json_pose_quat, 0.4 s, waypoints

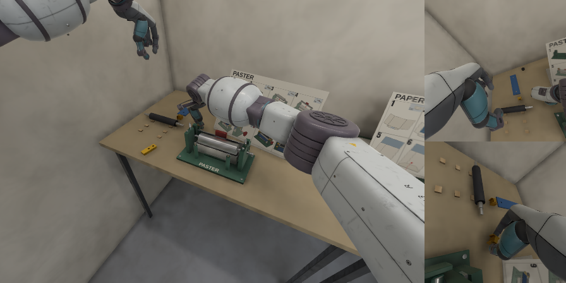R 945 176 836, 3 -23 -97, 83 55 -11, 7, tips 21 39 152, 24 78 154, 9 54 87. L 915 344 1166, 0 0 -100, -100 0 0, 37, tips 23 -19 142, 23 -98 143, 9 -54 93. Base. Head 8 41. Camera 233 12 1356, 75 11 -66, 14 -99 0
{"right": {"position": [0.945, 0.176, 0.836], "rotation": [0.066, 0.462, 0.879, -0.094], "gripper": 0.007, "thumb": [0.021, 0.039, 0.152], "index": [0.024, 0.078, 0.154], "middle": [0.009, 0.054, 0.087]}, "left": {"position": [0.915, 0.344, 1.166], "rotation": [0.000, -0.707, 0.707, 0.001], "gripper": 0.037, "thumb": [0.023, -0.019, 0.142], "index": [0.023, -0.098, 0.143], "middle": [0.009, -0.054, 0.093]}, "base": [0.000, 0.000, 0.000], "head": [0.140, 0.716]}

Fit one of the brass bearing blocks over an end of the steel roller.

{"right": {"position": [0.940, 0.177, 0.908], "rotation": [0.065, 0.452, 0.884, -0.094], "gripper": 0.000, "thumb": [0.023, 0.054, 0.148], "index": [0.026, 0.064, 0.150], "middle": [0.009, 0.054, 0.081]}, "left": {"index": [0.023, -0.098, 0.144]}}
